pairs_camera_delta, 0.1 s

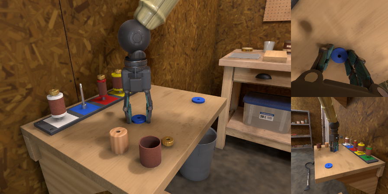R -21 55 581, 4 93 37, 100 -3 -2, 46. Base. Camera 1165, -4 -93 -37

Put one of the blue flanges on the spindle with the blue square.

position x=-1 y=-6 z=-2 rotation rx=+0.1 ry=+0.0 rz=+0.1 grip=-8 | base forward=+0 left=+0 turn_left=+0.0
